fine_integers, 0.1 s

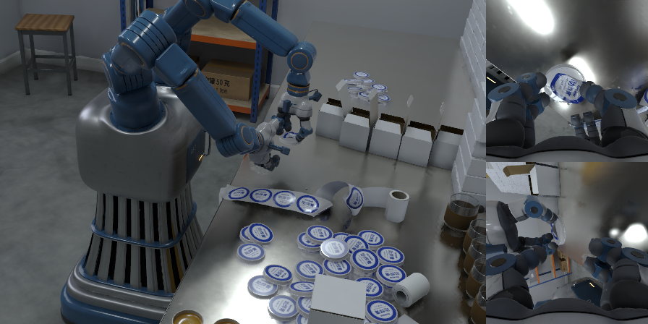R 449 -167 98, 33 85 -41, -15 -38 -91, 49, tips 0 -37 109, 15 35 110, -15 35 111. L 483 -78 103, 0 0 -100, 80 -60 0, 41, tips 0 28 115, 17 -35 118, -16 -36 118. Camera 639 -1519 803, -17 85 -49, 97 23 6
44871,-16740,9791,-19656,3692,-2345,4931,0,-3691,10868,1518,3540,11018,-1495,3461,11053,48338,-7842,10315,-28046,-14073,32,4145,0,2845,11546,1693,-3499,11765,-1592,-3621,11797

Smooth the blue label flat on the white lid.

45182,-14497,9253,-19642,3502,-2263,5011,0,-3743,10877,1518,3594,11018,-1495,3507,11063,48361,-7990,11178,-26925,-16112,41,2652,0,1395,10820,1494,-2103,11283,-1488,-2157,11366
